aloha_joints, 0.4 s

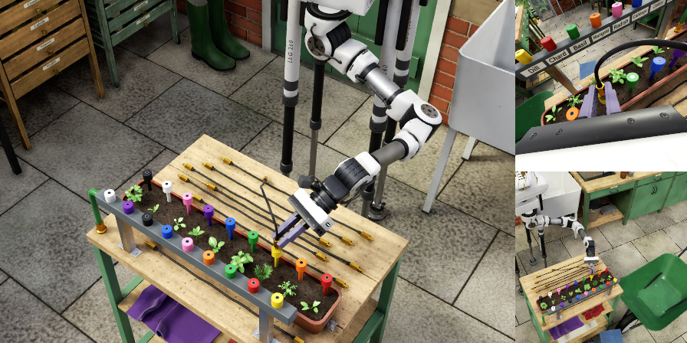R joints -74 73 77 97 89 46 20, 871 134 993, 73 -48 -49, -56 -83 -1, 14. Torso joints 640. Base. Camera 1743 504 2199, -63 -30 -72, -43 90 -1
[-1.297, 1.268, 1.341, 1.701, 1.548, 0.808, 0.353, 0.13, 0.640, 0.000, 0.000, 0.000]

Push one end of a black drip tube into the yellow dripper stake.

[-1.293, 1.265, 1.356, 1.690, 1.554, 0.814, 0.357, 0.00, 0.639, 0.000, 0.000, 0.000]
